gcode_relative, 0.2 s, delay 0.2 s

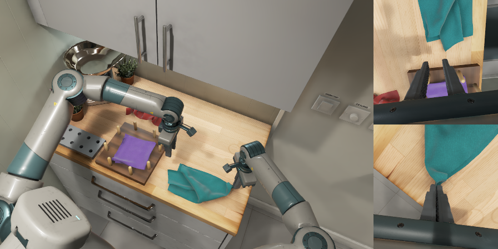R 589 -349 30, 0 1 -100, 81 58 0, 2. L 568 -50 120, 1 0 -100, -100 -4 -1, 30. Base. Camera 17 -306 1092, 57 20 -79, 41 -91 6

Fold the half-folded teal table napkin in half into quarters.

T1 G91 G1 X-0.5 Y-0.6 Z0.9 A-0.2 B0.0 C-7.9 S4.0
T2 G91 G1 X2.0 Y-11.6 Z-13.0 A0.0 B0.1 C-1.0 S30.2
